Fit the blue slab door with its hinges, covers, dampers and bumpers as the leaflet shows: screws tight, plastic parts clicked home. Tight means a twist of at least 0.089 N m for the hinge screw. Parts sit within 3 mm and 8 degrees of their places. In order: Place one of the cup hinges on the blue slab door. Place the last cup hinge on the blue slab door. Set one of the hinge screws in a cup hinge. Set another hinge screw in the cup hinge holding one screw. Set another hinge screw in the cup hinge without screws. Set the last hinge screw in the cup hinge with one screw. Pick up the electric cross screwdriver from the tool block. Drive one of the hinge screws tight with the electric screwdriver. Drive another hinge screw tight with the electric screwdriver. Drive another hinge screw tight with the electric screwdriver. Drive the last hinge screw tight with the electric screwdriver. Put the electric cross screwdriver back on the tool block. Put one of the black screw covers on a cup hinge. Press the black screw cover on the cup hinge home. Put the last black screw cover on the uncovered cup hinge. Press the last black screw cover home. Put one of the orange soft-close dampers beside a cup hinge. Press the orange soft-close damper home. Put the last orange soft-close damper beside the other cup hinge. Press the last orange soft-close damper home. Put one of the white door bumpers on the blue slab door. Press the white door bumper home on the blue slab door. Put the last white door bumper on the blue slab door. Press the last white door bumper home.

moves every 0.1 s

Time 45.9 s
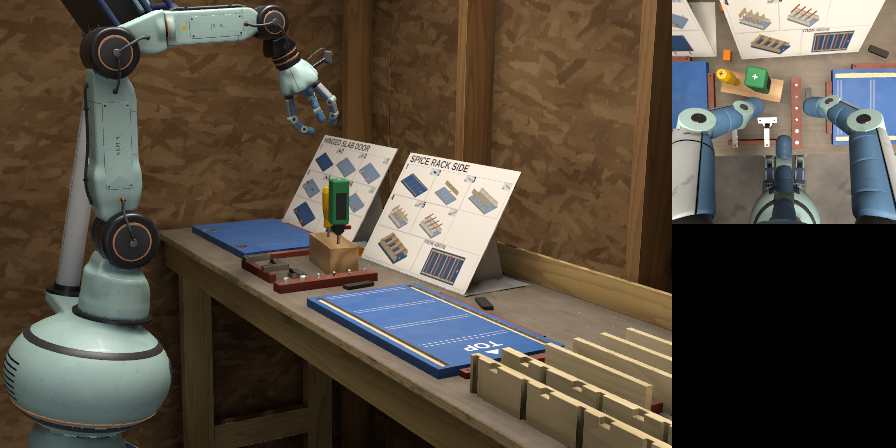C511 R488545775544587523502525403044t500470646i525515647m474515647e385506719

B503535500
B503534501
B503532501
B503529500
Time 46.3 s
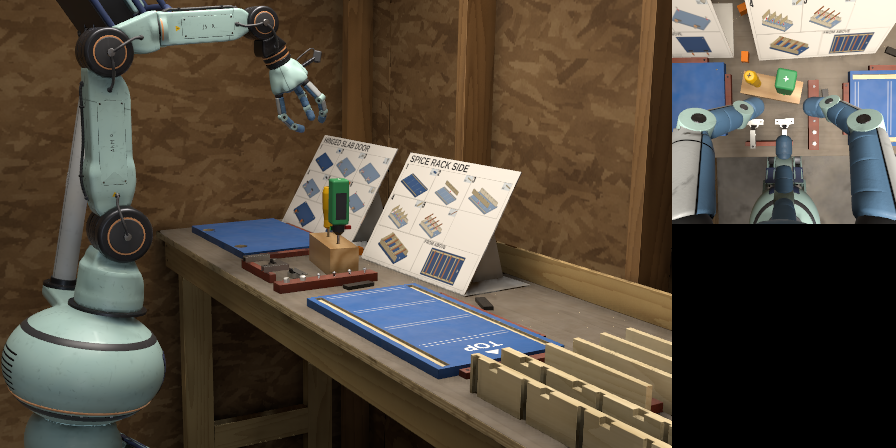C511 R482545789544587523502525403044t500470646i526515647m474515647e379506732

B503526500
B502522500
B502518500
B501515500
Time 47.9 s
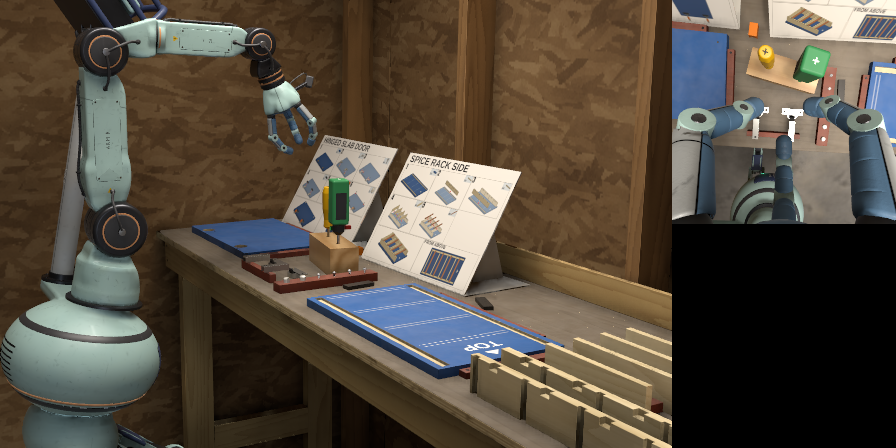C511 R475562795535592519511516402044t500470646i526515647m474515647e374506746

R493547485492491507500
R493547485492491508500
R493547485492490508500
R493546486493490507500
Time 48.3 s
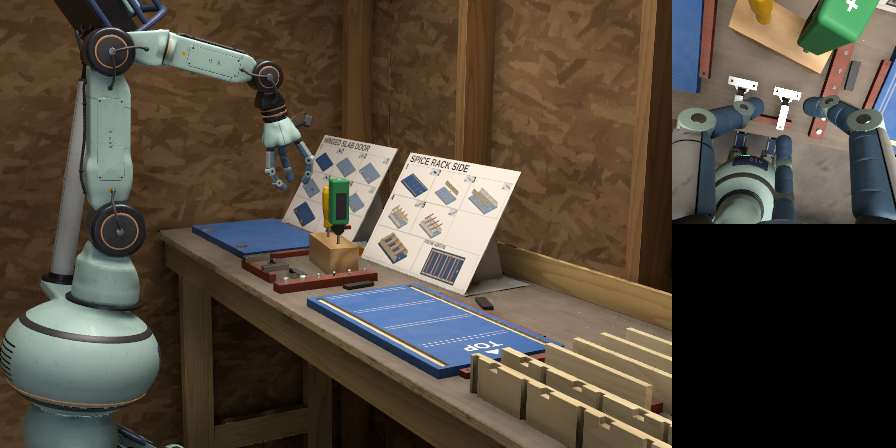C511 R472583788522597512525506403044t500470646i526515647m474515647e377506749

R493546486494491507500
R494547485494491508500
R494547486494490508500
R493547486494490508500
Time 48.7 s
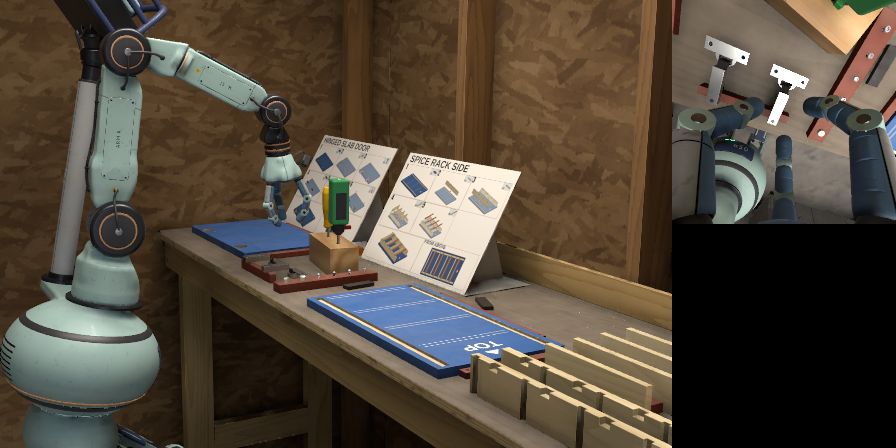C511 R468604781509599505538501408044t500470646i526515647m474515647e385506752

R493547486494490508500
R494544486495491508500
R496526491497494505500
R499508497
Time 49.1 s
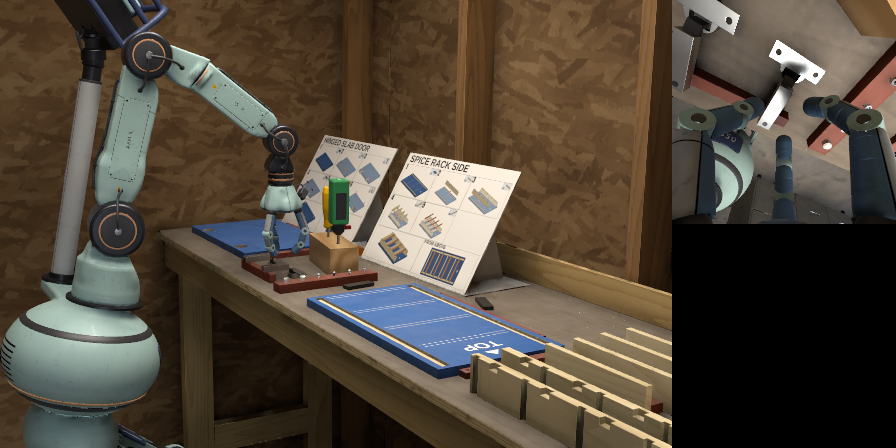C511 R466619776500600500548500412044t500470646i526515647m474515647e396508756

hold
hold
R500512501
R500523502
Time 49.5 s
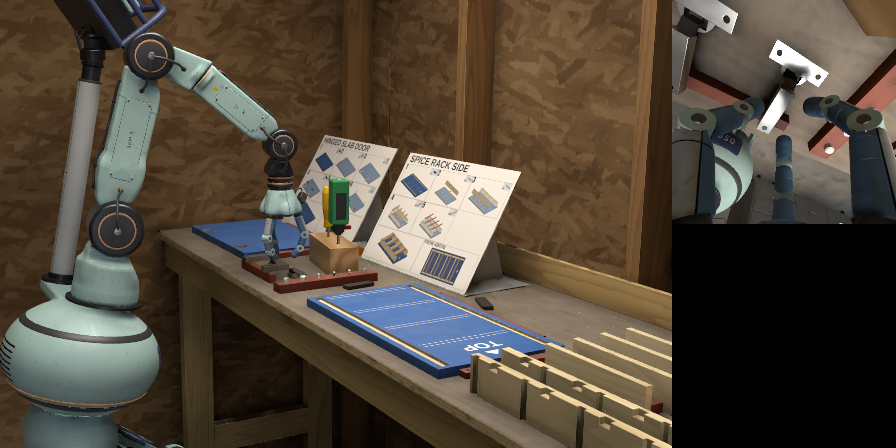C511 R466623777500600500548500412044t500470646i526515647m474515647e397508756

R500524502
R500519500
R500510499
hold
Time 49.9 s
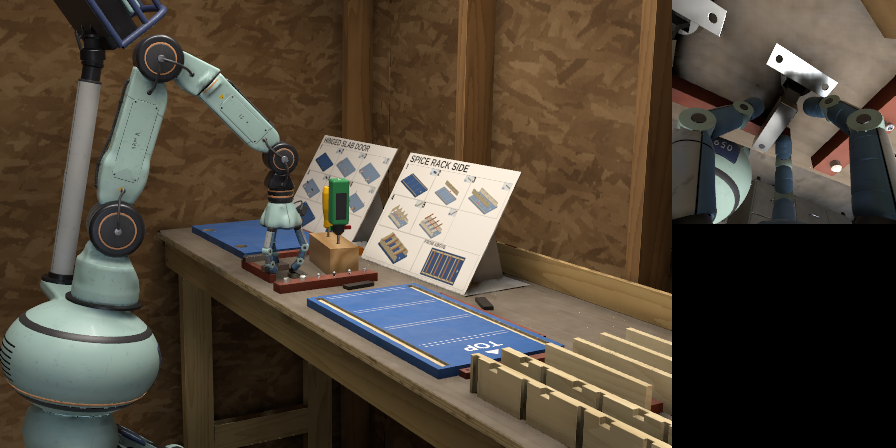C511 R466629777500600500548500412043t500470646i526515647m475514646e402510758

hold
Rt500504500i495497500m503499501
hold
Rt500504501i495497500
R501502501t500504500i495497500m504498500
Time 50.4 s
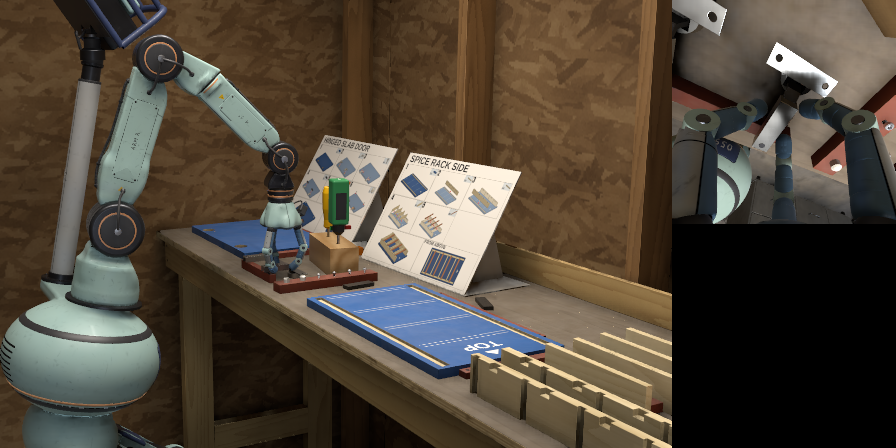C511 R466628777500600499548500412037t500474647i521512647m476514647e402510758

Rt500505500i495497500m505498500
Rt500506500i495497500
Rt500505500i495497500m504498500
Rt500500499i500500499m504497500
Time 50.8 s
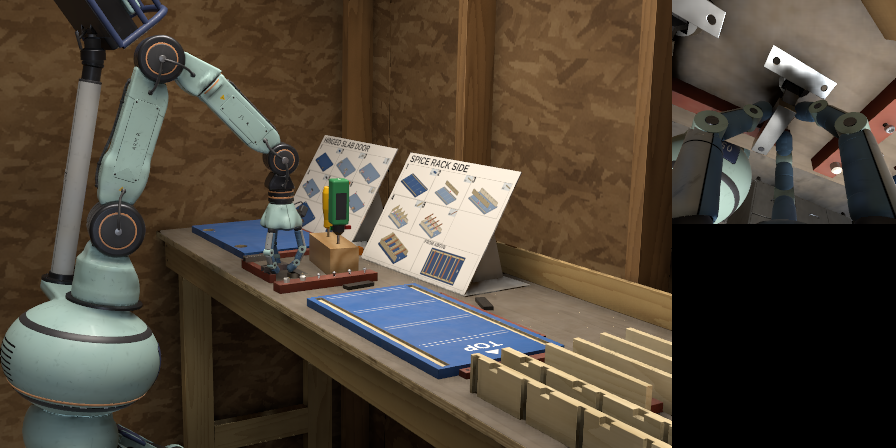C511 R466629777500600500548500412026t500479647i516510647m480512647e402510758

Rt500499499m504497500
Ri501500499m505497500
Rm505497500
Rm505497499
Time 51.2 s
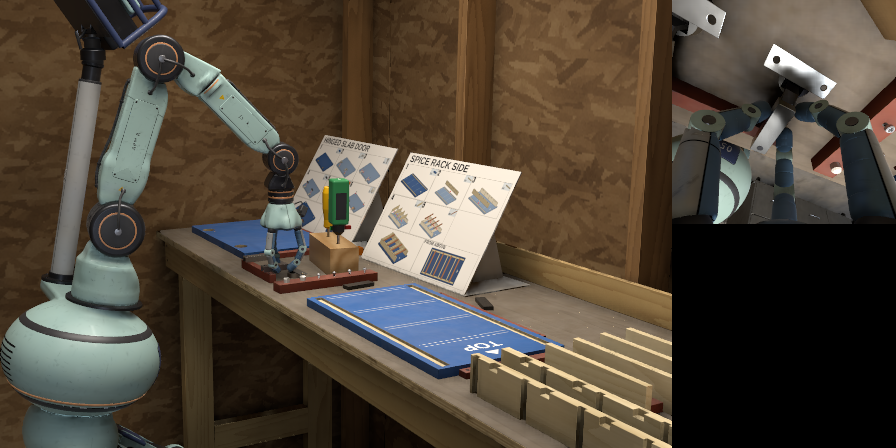C511 R466629777500600500548500412025t500477647i517510646m485509647e402510758

Rt500502499i498498499m503498498
Rt500507498i493496497m506496496
Rt500510496i489493494m509494494
Rt500510496m508493495
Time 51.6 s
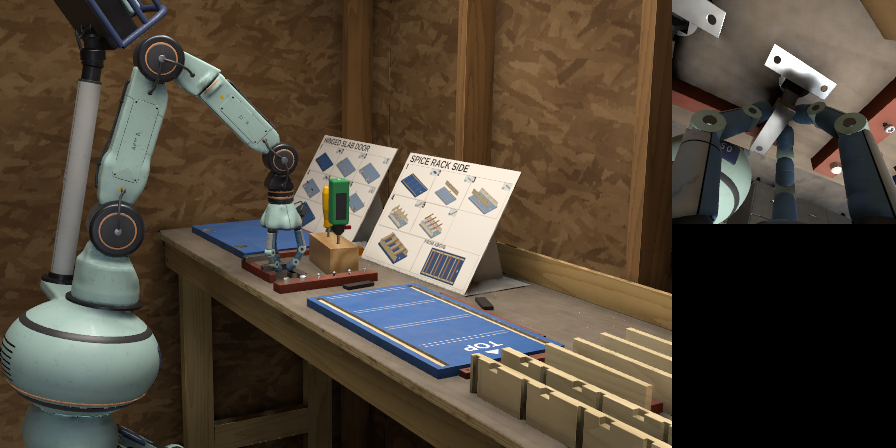C511 R466629777500600500548500412018t500478646i512509645m489508645e402510758

Rt500510496i494494497
Rt500511496i498495499m504492497
R500498500
R500489500t500510496i499494499m503492498
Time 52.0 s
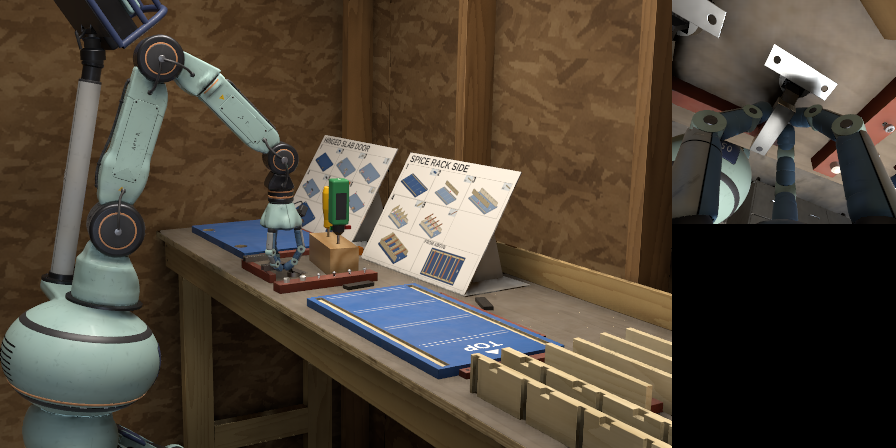C511 R466629777500600500548500412015t500479646i510508644m491508644e402510758

R499479501
R493468508i498493498m502491498
R487461517
R482462523
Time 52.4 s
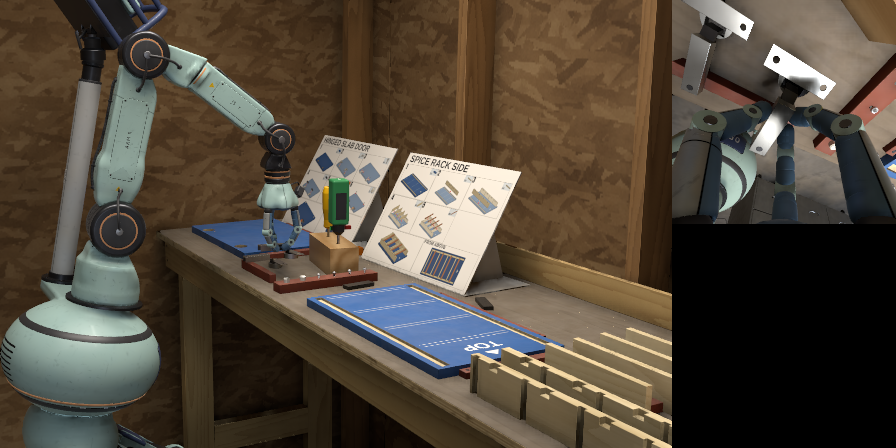C511 R463616781500600500548500412015t500478646i510507644m491507645e393507755

R478468527i499493498m501491497
R475476531t500510496i494495496m507494495
R471484535
R471493537
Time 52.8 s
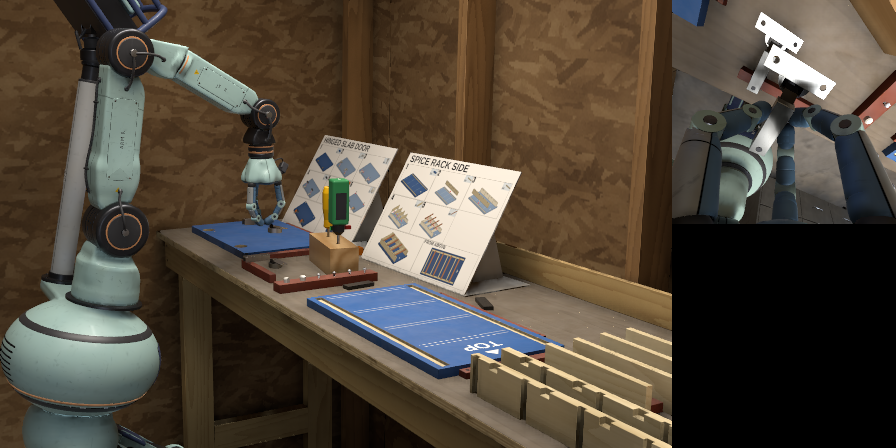C511 R452604794501600499548499412014t500478647i509507644m492507644e385506750

R471498540
R473502540i497495498m503494497
R473505541
R473506541
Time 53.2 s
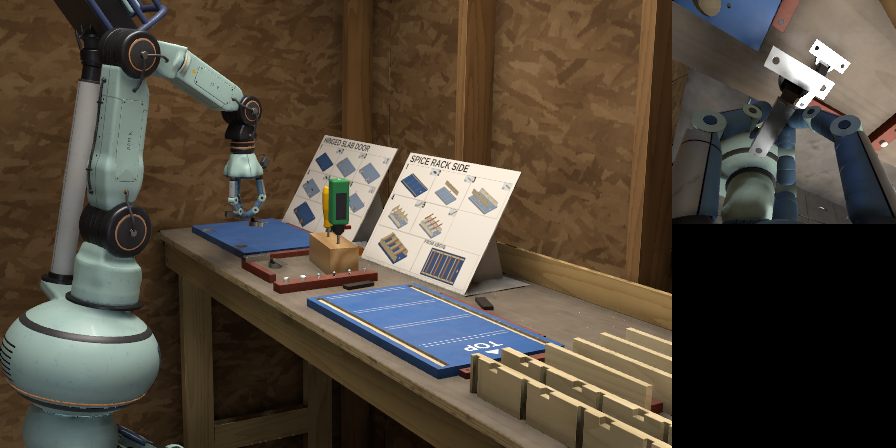C511 R440605811501600499548499412013t500478647i508507643m493507644e389507750

R473508541
R473514538501500501500
R474521536i498494497m503493497
R477530531
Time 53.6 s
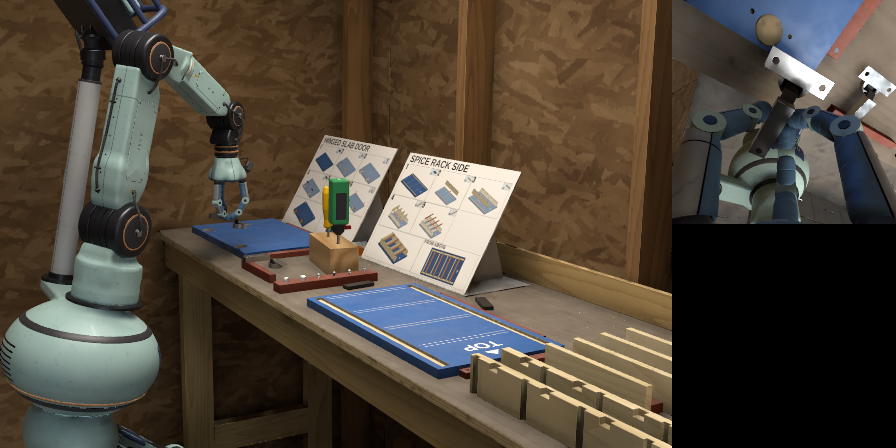C511 R428610828500600499548499412013t500478647i508507643m493507644e395508757

R481534524
R489522513
R496508505i498494498m502492497
R499501500
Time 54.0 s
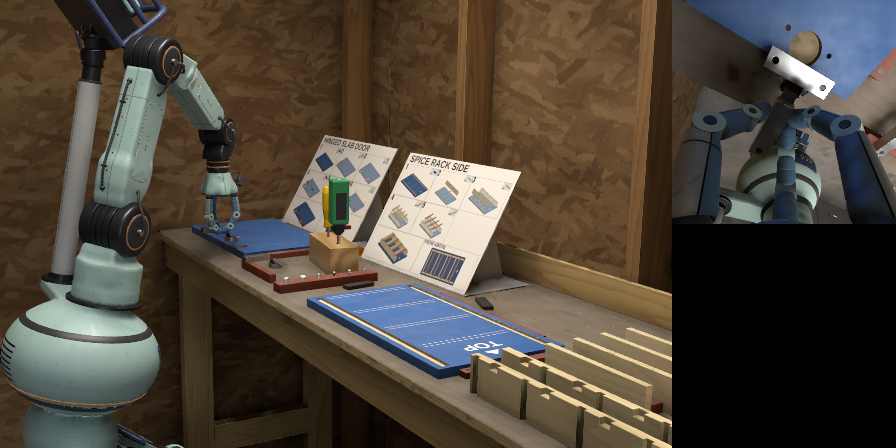C511 R423619834500600499548499412013t500478647i508507643m493507643e398510765

hold
R501501500501500500500
R507504503505500500500
R512508506508501500500
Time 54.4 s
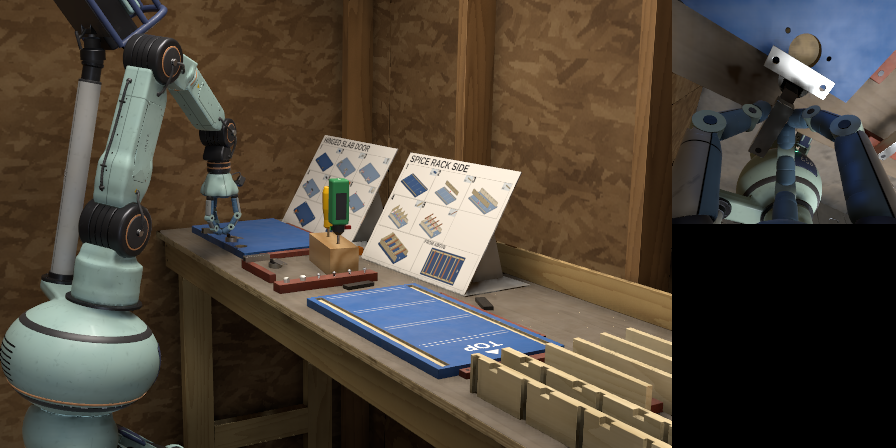C511 R424620835500600503548503412013t500478647i508507643m493507643e398510765

R512509506509501500500t500511495i499494498m501492498
R510509505508501500500
R506507502
R502505501
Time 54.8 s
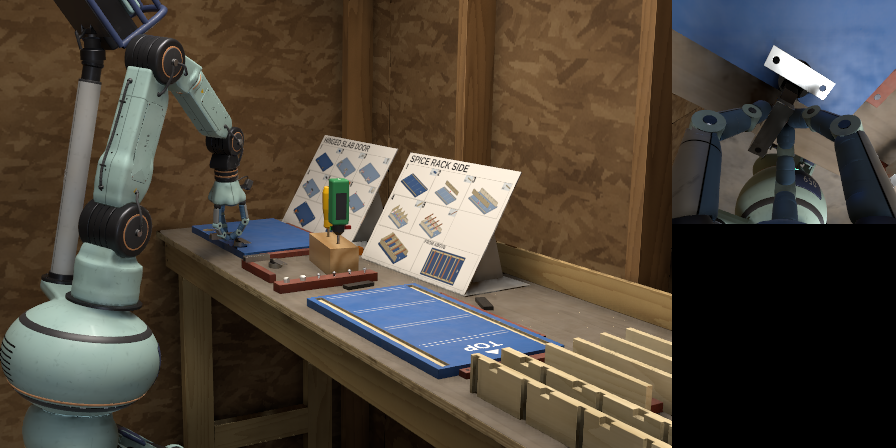C511 R428624837500599513547511412013t500478647i508507643m492507644e399510765

R500503501
R500501500501500499500
hold
R501500500
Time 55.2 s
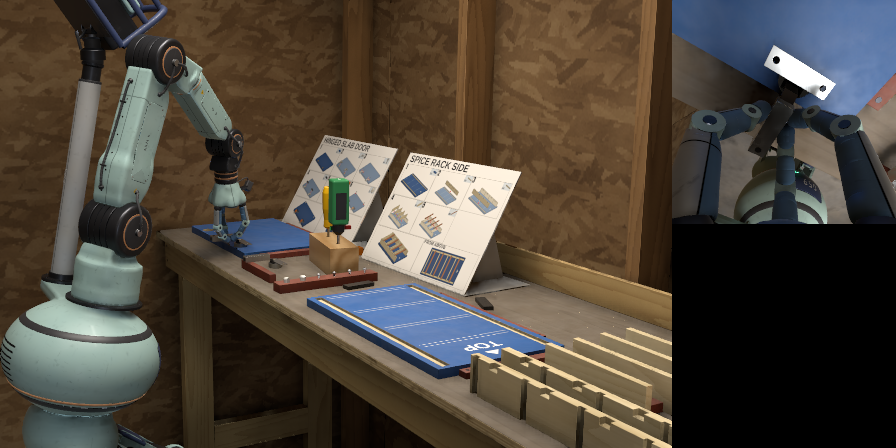C511 R428625837500599514547512413013t500478647i508507643m492507644e399510765

R501501501500500499500
R501502501
R500503500501500498500t500510496i497496498m505495497
R499504499502500497500
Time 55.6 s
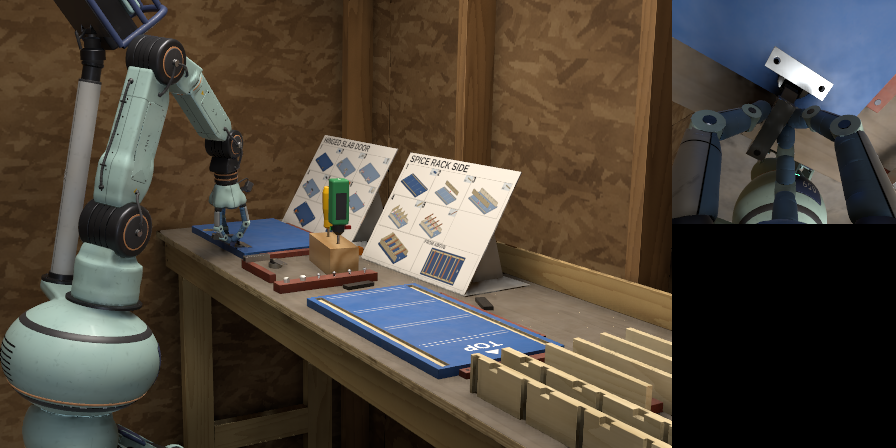C511 R428626838502599514547511413012t500478647i508507643m493507644e399510766

R498504499502500497500
R499504499502500498500
R499504499501500498500
R499503500501500497500t500509497i496495497m504496497
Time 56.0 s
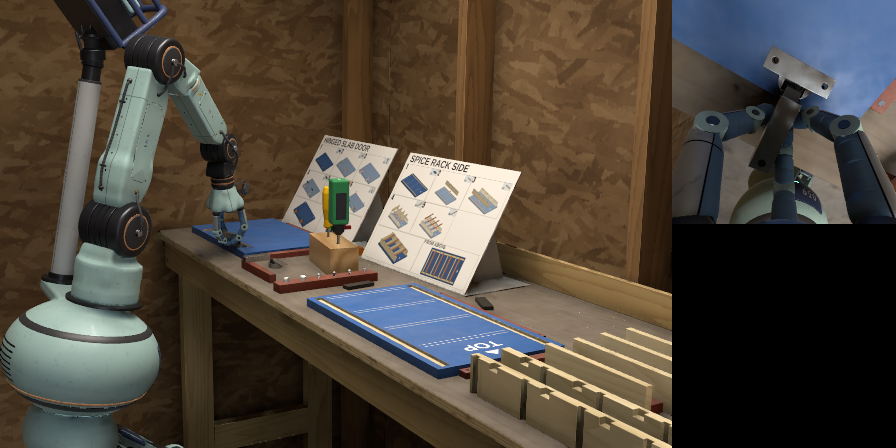C511 R428628837506598517548512413005t500485644i508505643m495503642e399510765

R499502500i495497498m504498498
Rt500500501i498499500m501501500
Rt500497502i501501502m498502502
Rt500498504i502502504m497503505
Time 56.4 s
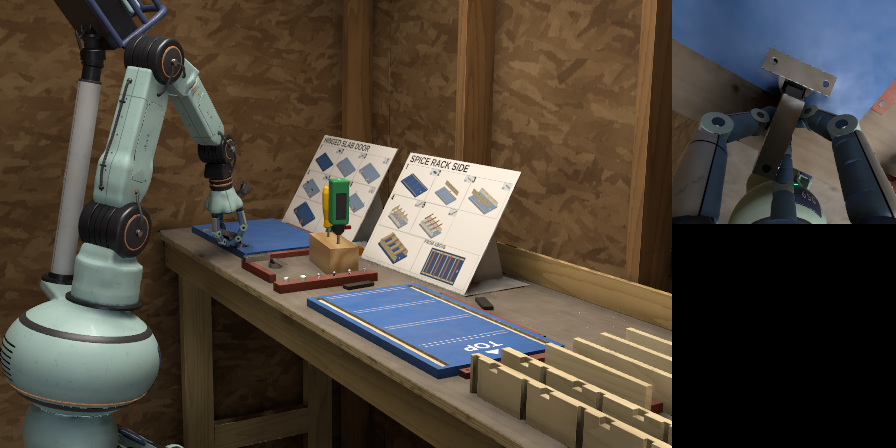C511 R428628837508598517548512413003t500487644i508505644m494502643e398510765

Rt500500503i501501503m498502504
Rt500503501i499499502m501501502
R500500500501500500500t500506500i497497501m504498501
R499500499503499498500t500501500i496497500m504498500
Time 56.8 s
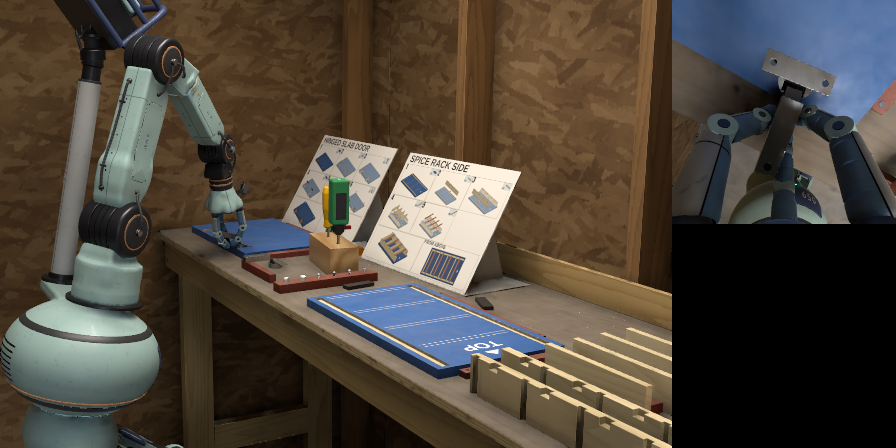C511 R428628837508598518548512413005t500488647i509506647m493504647e398510765

R499500498506498495500i495496500
R499501498506498493500t500504497i495496496m504497496
R499501498505499493500t500509496i490494493m509495494
R499502499505499493500t500511494i487493490m512494491
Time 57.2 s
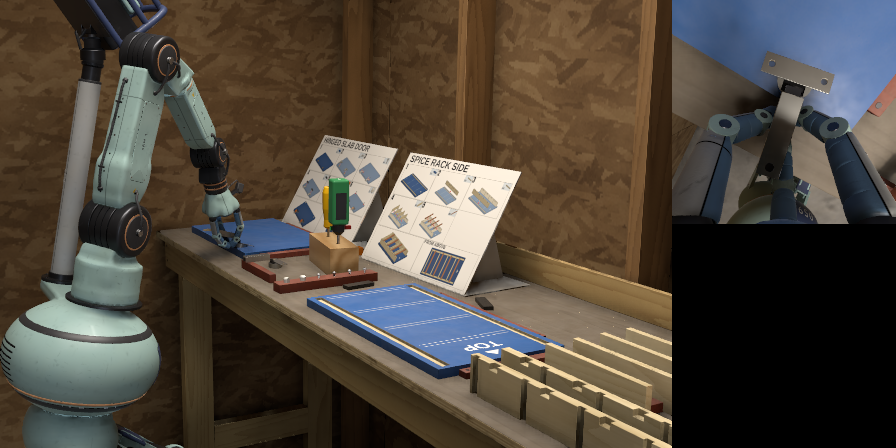C511 R428629837516595526551515415000t500490646i507503647m495502646e396509761

R499501499505499493500t500509496i488494492
R499501499503499496500
hold
hold
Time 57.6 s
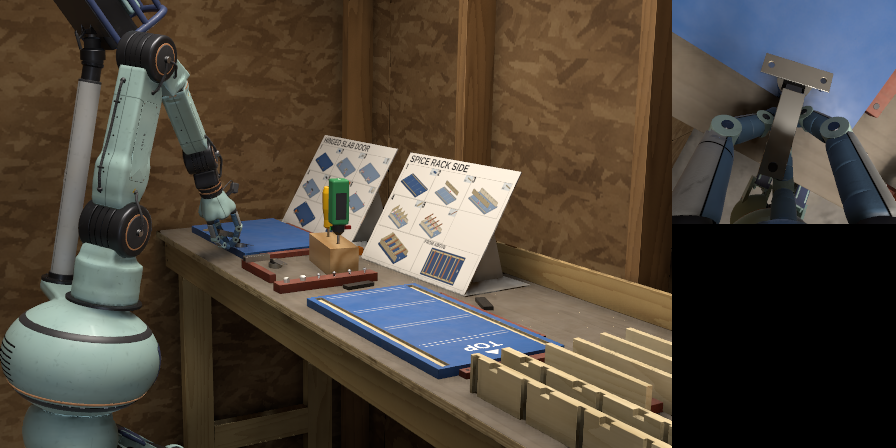C511 R427629837521593531553515417000t500491645i506503646m495502646e396508759

hold
R499500500
R499501499
R499502499
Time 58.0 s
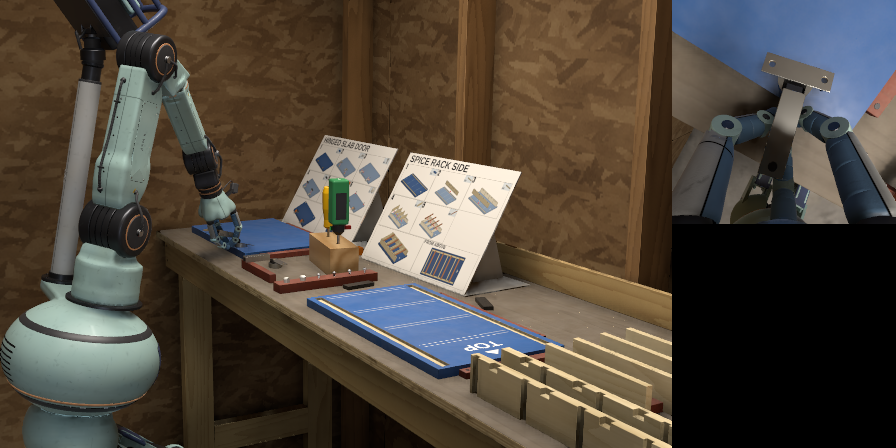C511 R427629836521593531553515417000t500491645i506503646m495502646e395508759

R499502499
R498502499
R499502499
R499502499
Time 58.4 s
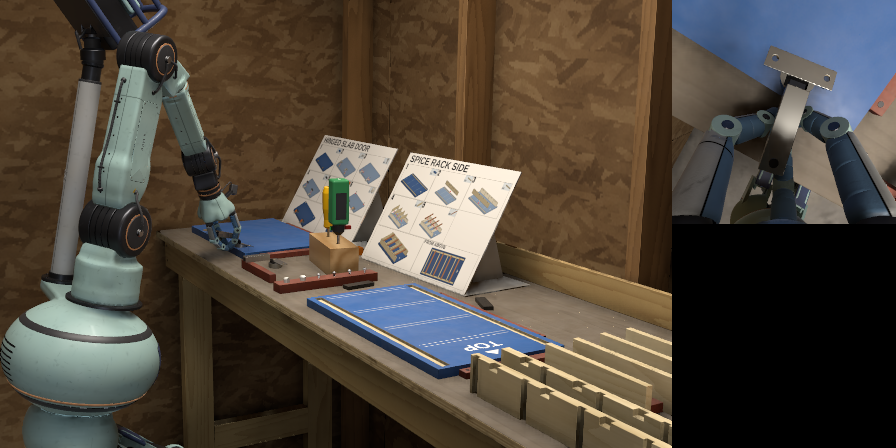C511 R427630836521593531553515417000t500491645i506503646m495502646e396509760

R499502499t500505498i492496496m508496496
R500502499t500502501i498499501m502500501
R500502499t500503501
R499502500t500504500i497499500
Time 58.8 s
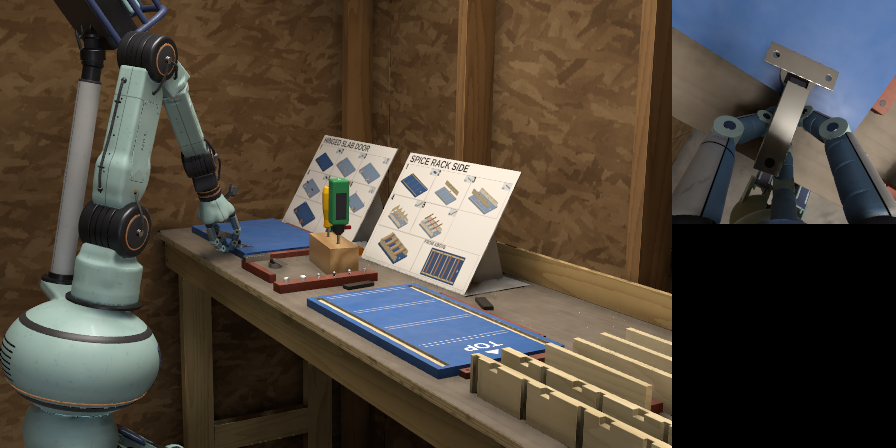C511 R427631836521593531553515417000t500491647i507504648m494503648e396509760

R499502500t500503498i494497497m505498497
Rt500507496i489494494m510494494
Rt500510495i486492491m514492492
Rt500505498i493496496m507496497
R500500500
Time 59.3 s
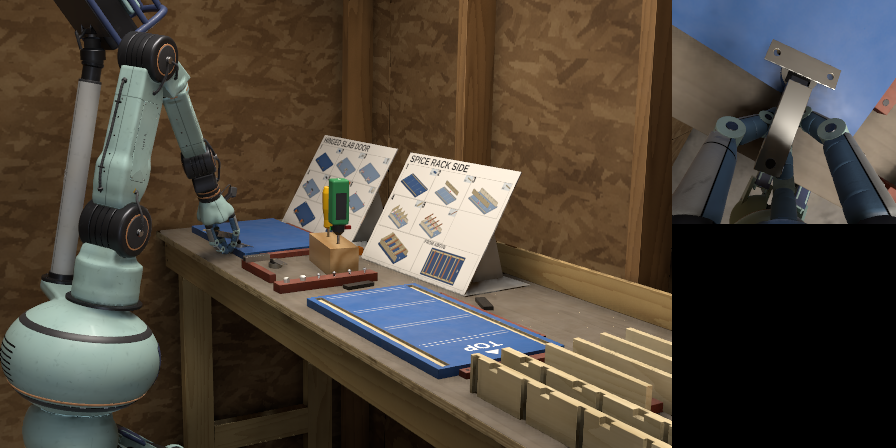C511 R426632836521593531553515417000t500492647i506503648m494503648e396509760

R500500500499500501500t500501498i497498497m502499497
R500499500497499502500t500491500i507504499m492505499
R500499500496498502500t500482500i516509499m483510499
R499499500496498502500t500482500i518510500m482511500
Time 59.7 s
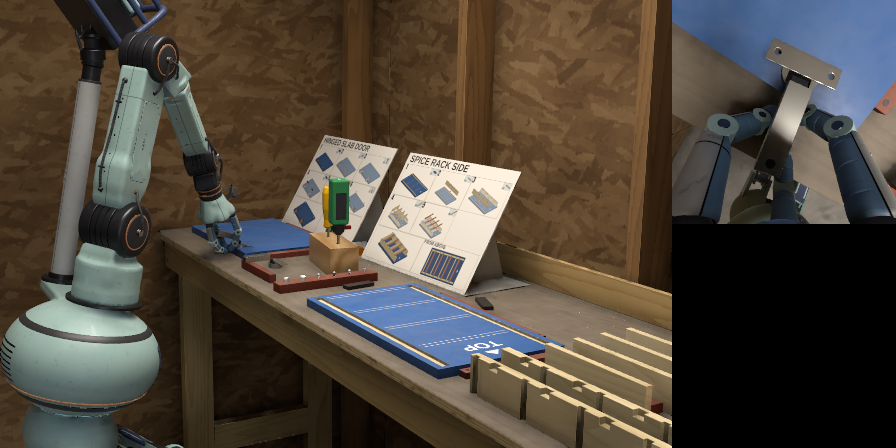C511 R426631836519594527554513417013t500484647i511506647m488506646e396509761

R499499500496499502500
R499500500496499502500i508505500m494504500
R500500500496498503500i507505501
R500500500496498503500
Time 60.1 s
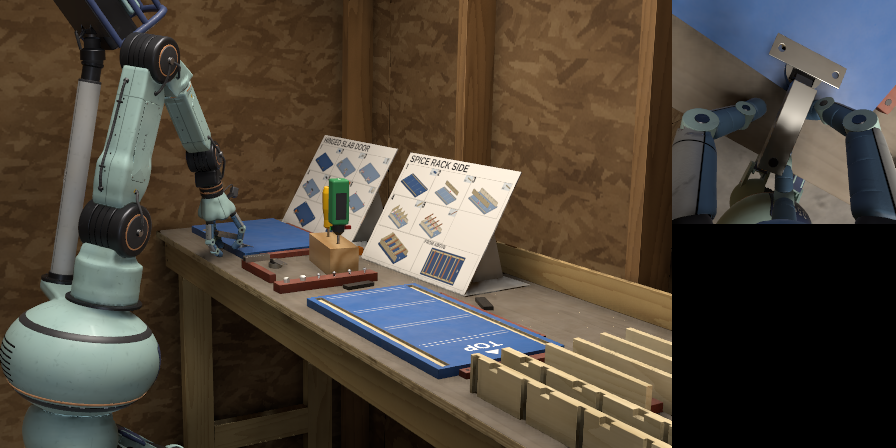C511 R426631835515596522556510418038t500472647i521512645m476514647e397509762

R500500500496499502500i506505502
R501499500496499502500i506505502
R502498501496498503500i506505502
R502497502495498504500i506504502
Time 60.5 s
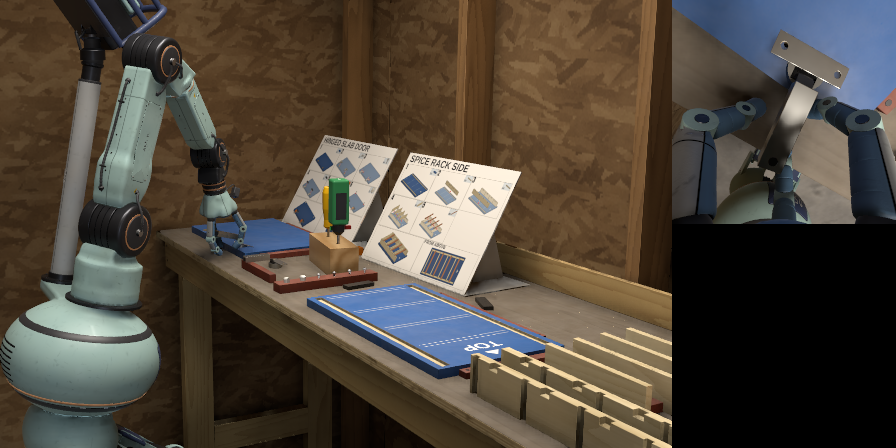C511 R425630835511598517557507418040t500472647i523514646m476514647e398510764

R503497502494498504500
R503497502494498503500i506503502
R503496502494498503500i505502502
R503496502494498504500i499499500
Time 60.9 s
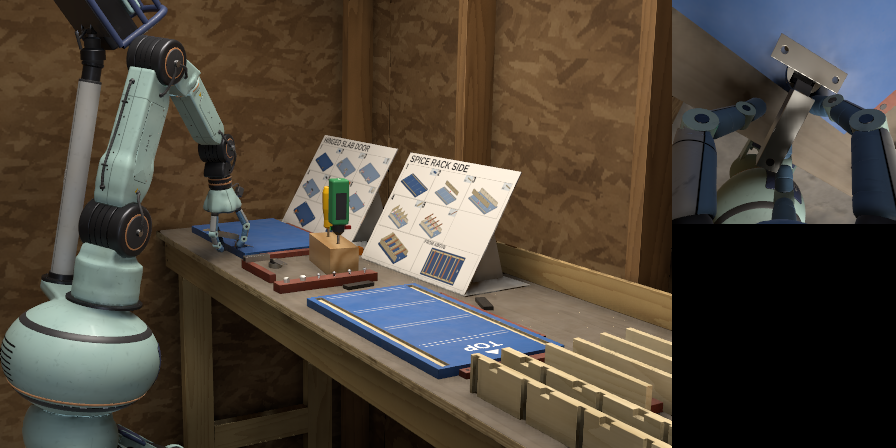C511 R426629836505600508560503420044t500472647i529517648m476514647e399511768

R503496501494498504500i496497499
R502496502495498503500
R502497501496499502500i497498499
hold
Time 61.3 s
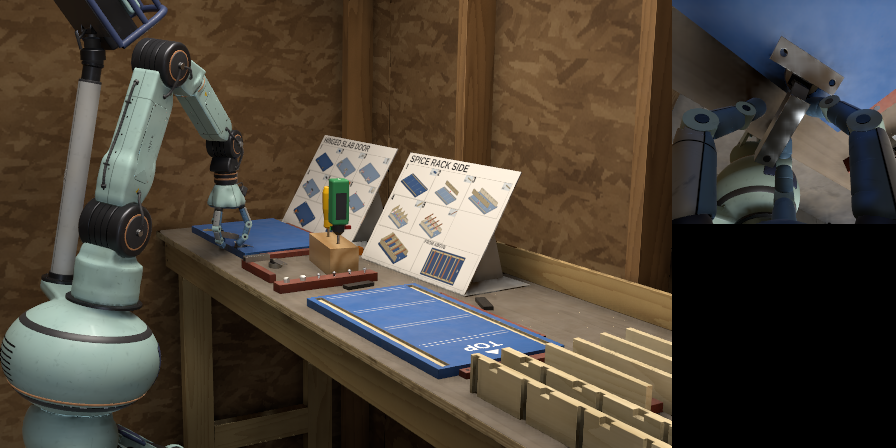C511 R427627836500600500562500421041t500472647i525515647m476514647e401512771

R500500500
hold
hold
R502498502498500503500
R504496503495500507500
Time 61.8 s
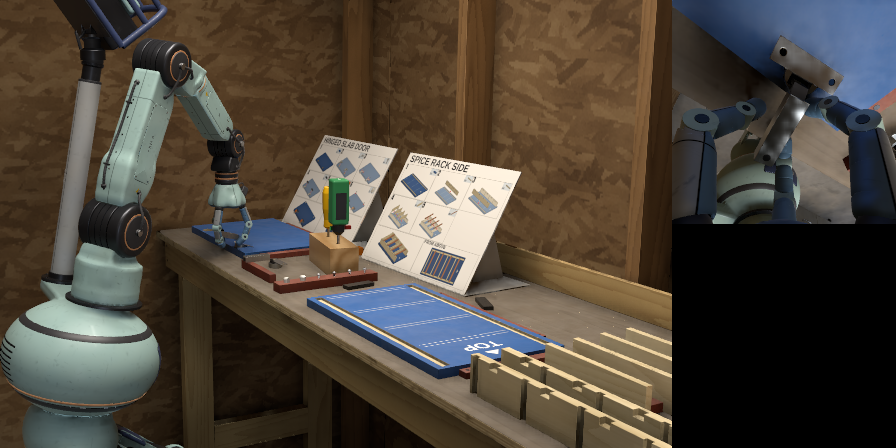C511 R428627837499600499561500421041t500472647i524514647m476514647e402513772

R506495504493499509500
R506495505492499510500
R506495505492500510500
R506496504493500509500
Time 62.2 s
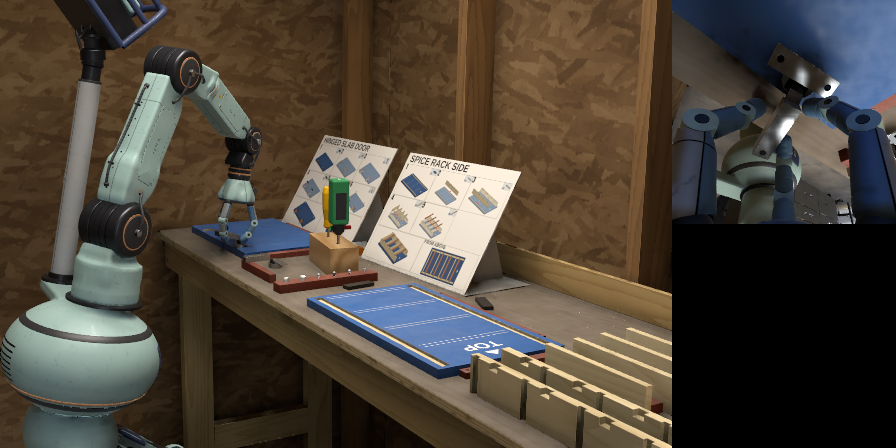C511 R430624838484598487562500421041t500472647i524514647m476514647e407517779

R504497503495500506500
hold
R500500500499500501500
R500500499
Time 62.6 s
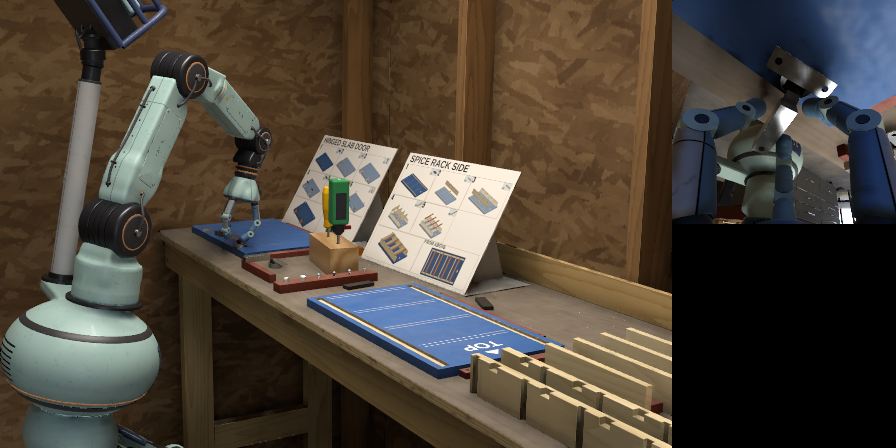C511 R430624839479596483562500422041t500472647i524514647m476514647e409519783

hold
Rt500502500i498499500m502499500
Rt500505500i496497500m504498500
hold
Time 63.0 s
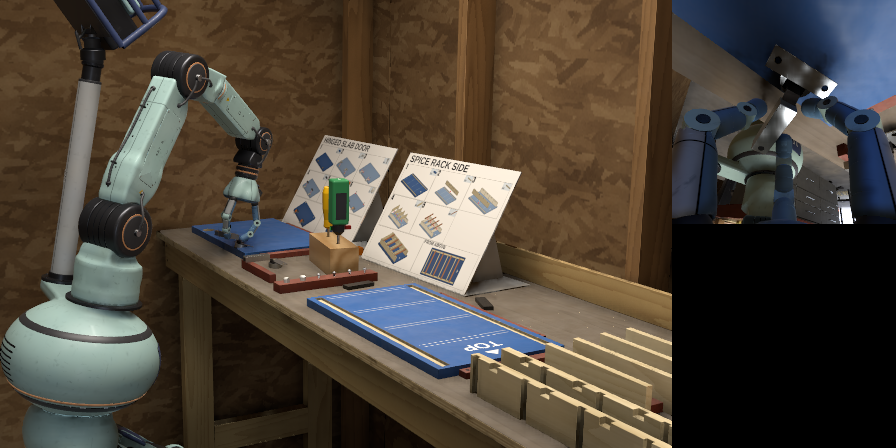C511 R431624839478596482562500422037t500474647i523513647m477513647e409519783

Rt500505500i496497500m504498500
Rt500505500i496498500m504497500
Rt500505500i496498500m504497500
Rt500502500i495498500m504497500
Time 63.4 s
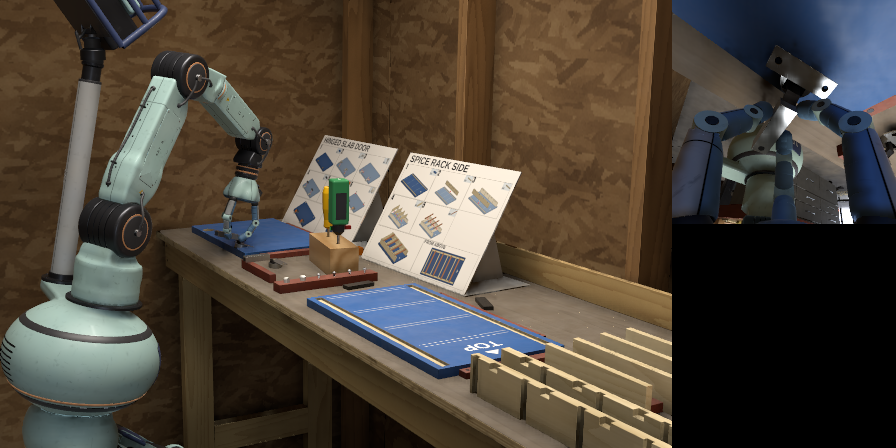C511 R431624839478596482562500422027t500479647i519511647m481511647e409519783

Rt500502499i497498499m503498499
Rt500506497i493495496m507496496
Rt500510495i490493494m510494494
Rt500511495i491493494m509493494
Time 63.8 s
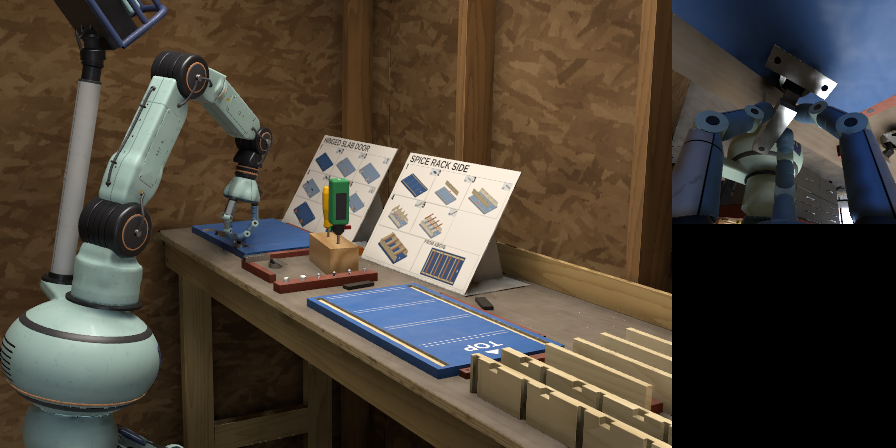C511 R431624839478596482562500422021t500480646i514510645m486510645e409519783

Rt500511495i493493496m507493496
Ri496493498m504492498
R499499500502502498500t500510496i497492498m503492498
R497498499504504496500
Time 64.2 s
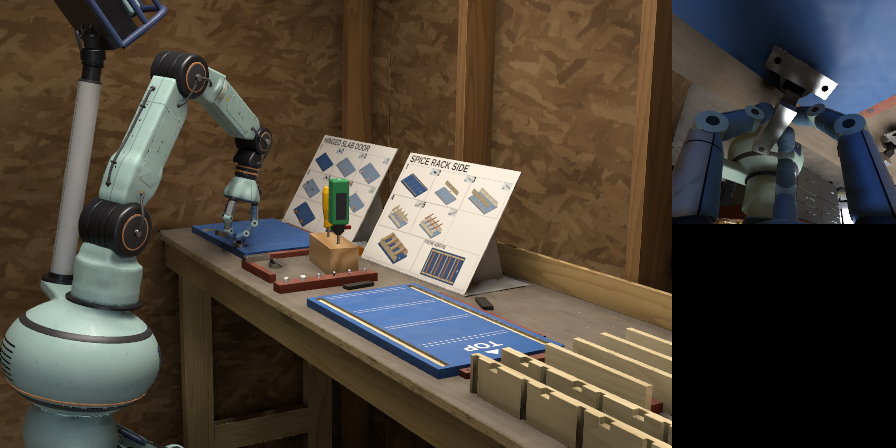C511 R430624839479596484561500421018t500480646i512509645m488510645e409519782

R496498498505505494500
R496498499505506494500i498492497m502492497
R496498500505507493500
R496498500504507493500
